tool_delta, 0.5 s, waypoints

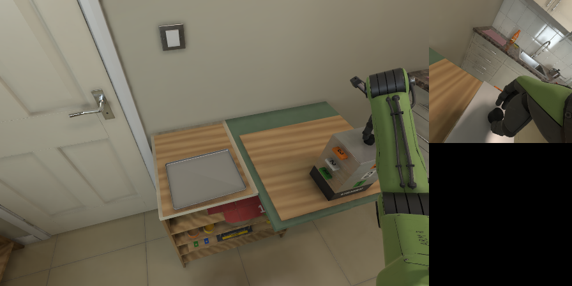R 494 462 454, 0 100 -2, 98 0 21, 33, tips 15 23 125, 24 70 125, 6 71 125, -10 40 66. Base. Camera 741, 0 74 67, 100 0 0

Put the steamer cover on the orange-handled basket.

R459517453489496504522t500490500i500510500m500509500r500500500 B500500500
